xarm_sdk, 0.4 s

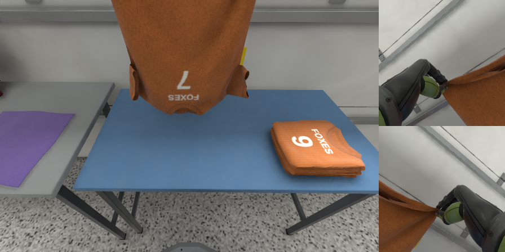R 564 -143 1298, 76 11 -64, 64 9 77, 0, tips 16 34 124, 21 49 125, 4 47 125, -13 47 122, -28 48 110. L 566 157 1297, 76 -11 -64, -64 9 -77, 0, tips 16 -34 124, 22 -49 125, 5 -48 126, -12 -47 122, -27 -49 109. Base. Head 0 47. Camera 102 0 1269, 68 0 -73, 0 -100 0
right.set_servo_cartesian([563.7, -143.4, 1297.6, 130.0, -0.1, 97.9])
right.set_gripper_position(0)
right.move_thumb(16.4, 34.0, 123.7)
right.move_index(21.2, 48.8, 125.2)
right.move_middle(4.0, 46.6, 125.0)
right.move_ring(-12.6, 47.1, 121.8)
right.move_little(-28.0, 48.4, 109.6)
left.set_servo_cartesian([566.1, 157.2, 1297.0, -130.0, -0.1, -98.0])
left.set_gripper_position(0)
left.move_thumb(16.2, -34.3, 123.5)
left.move_index(21.6, -48.9, 125.2)
left.move_middle(5.5, -47.5, 125.8)
left.move_ring(-12.4, -47.2, 122.0)
left.move_little(-27.2, -48.5, 108.8)
base.move(0.0, 0.0, 0.0)
head.move(0.1, 46.9)

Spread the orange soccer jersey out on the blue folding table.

right.set_servo_cartesian([563.6, -143.4, 1297.7, 130.0, -0.1, 97.9])
right.move_thumb(20.1, 69.8, 105.6)
right.move_index(18.2, 26.5, 113.3)
right.move_middle(5.3, 36.7, 119.3)
right.move_ring(-12.6, 47.8, 121.8)
right.move_little(-27.9, 48.4, 109.6)
left.set_servo_cartesian([566.3, 157.2, 1297.1, -130.0, -0.1, -98.0])
left.move_thumb(20.0, -70.6, 105.5)
left.move_index(18.3, -26.9, 114.1)
left.move_middle(4.9, -36.0, 119.1)
left.move_ring(-12.5, -47.2, 122.0)
left.move_little(-27.1, -48.4, 108.7)
head.move(0.0, 47.0)
